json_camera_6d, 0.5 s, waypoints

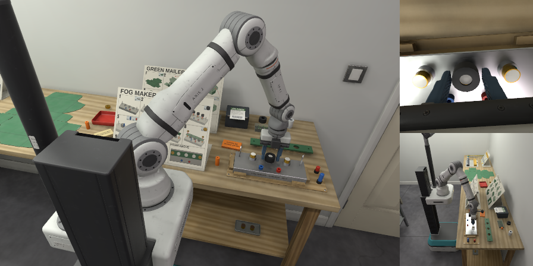R 294 100 1052, -3 82 57, 98 13 -13, 49. Base. Camera 734, 3 -82 -57
{"arm": {"position": [0.294, 0.100, 1.052], "rotation": [0.179, -0.557, 0.811, 0.984, 0.125, -0.131], "gripper": 0.049}, "base": [0.000, 0.000, 0.000]}

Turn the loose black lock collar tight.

{"arm": {"position": [0.294, 0.100, 1.052], "rotation": [-0.708, -0.418, 0.570, 0.706, -0.385, 0.594], "gripper": 0.049}, "base": [0.000, 0.000, 0.000]}
